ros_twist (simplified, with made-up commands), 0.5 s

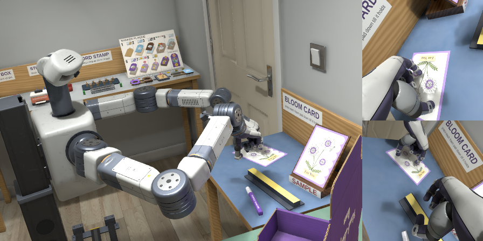R 551 -330 111, 0 0 -100, 91 42 0, 17, tips 17 25 106, 17 70 107, 6 43 74, -10 40 66, -21 39 60. L 680 -166 39, -4 3 -100, -77 64 5, 39, tips 15 -14 124, 15 -93 124, 6 -43 74, -10 -40 66, -21 -39 59. Base. Camera -102 -1329 757, 37 85 -38, 88 -45 -13

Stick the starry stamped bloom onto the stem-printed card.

right_twist: {linear: {x: 0.000, y: 0.000, z: 0.000}, angular: {x: 0.00, y: 0.00, z: 0.00}}
right_gripper: {position: 0.017}
right_thumb: {thumb_x: 0.000, thumb_y: 0.000, thumb_z: 0.000}
right_index: {index_x: 0.000, index_y: 0.000, index_z: 0.000}
right_middle: {middle_x: 0.000, middle_y: 0.000, middle_z: 0.000}
right_ring: {ring_x: 0.000, ring_y: 0.000, ring_z: 0.000}
right_little: {little_x: 0.000, little_y: 0.000, little_z: 0.000}
left_twist: {linear: {x: -0.091, y: 0.107, z: 0.089}, angular: {x: 0.00, y: 0.00, z: 0.00}}
left_gripper: {position: 0.032}
left_thumb: {thumb_x: 0.000, thumb_y: 0.000, thumb_z: 0.000}
left_index: {index_x: 0.000, index_y: 0.022, index_z: 0.000}
left_middle: {middle_x: 0.000, middle_y: 0.000, middle_z: 0.000}
left_ring: {ring_x: 0.000, ring_y: 0.000, ring_z: 0.000}
left_little: {little_x: 0.000, little_y: 0.000, little_z: 0.000}
cmd_vel: {linear: {x: 0.000, y: 0.000}, angular: {z: 0.000}}
